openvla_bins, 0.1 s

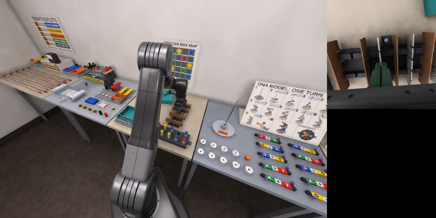R 114 21 879, 0 75 67, 41 -61 68, 1. Base. Camera 1443, 0 -74 -67

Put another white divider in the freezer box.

127 120 121 128 128 128 0 128 128 128
